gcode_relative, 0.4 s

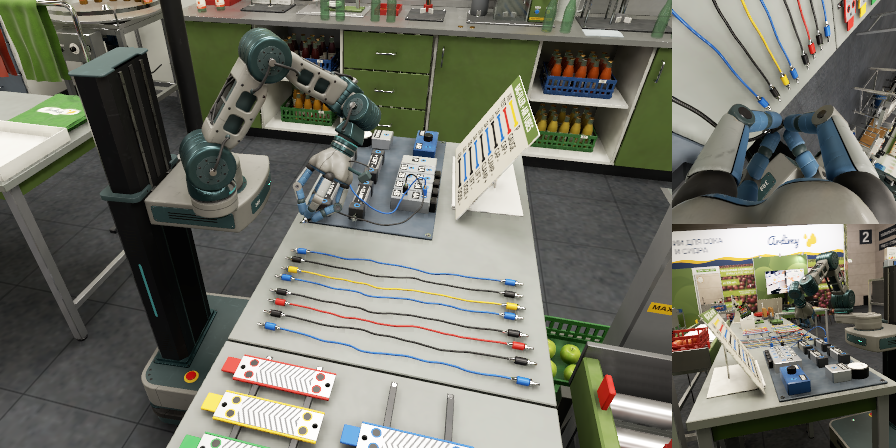R 352 -154 958, -40 -50 -76, -89 1 46, 10, tips 0 -17 156, 13 0 153, 0 12 153, -21 0 156. Base. Camera 572 -1043 1584, -14 80 -59, 99 17 -1

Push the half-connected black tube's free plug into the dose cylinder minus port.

G91 G1 X-28.6 Y7.1 Z28.7 A15.9 B-11.6 C16.2 S0.0
M100 (thumb) 0.0 3.8 -2.2
M100 (index) -6.9 0.0 -4.1
M100 (middle) 0.0 -6.9 -4.1
M100 (ring) 8.1 0.0 -4.9
